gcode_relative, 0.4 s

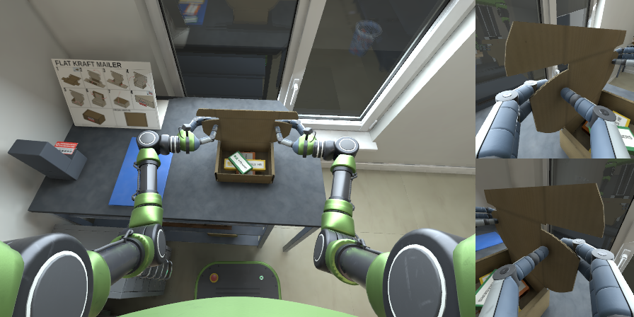R 630 -167 1018, 78 62 -11, 63 -77 13, 18, tips 0 -18 145, 12 16 147, -12 17 147. L 641 101 1016, 73 -68 -11, -69 -71 -13, 18, tips 0 18 145, 12 -17 147, -12 -17 147. Base. Head 0 60. Camera 101 0 1699, 50 0 -87, 0 -100 0

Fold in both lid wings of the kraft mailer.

T1 G91 G1 X-10.1 Y-1.9 Z0.2 A1.6 B1.2 C-2.2 S7.9
T1 M100 (thumb) 0.0 3.4 0.1
T1 M100 (index) 0.0 -5.6 0.1
T1 M100 (middle) 0.0 1.5 0.2
T2 G91 G1 X-10.4 Y2.3 Z1.6 A-1.7 B1.3 C1.8 S12.2
T2 M100 (thumb) 0.0 0.5 0.5
T2 M100 (index) 0.0 5.9 0.0
T2 M100 (middle) 0.0 -0.9 0.1
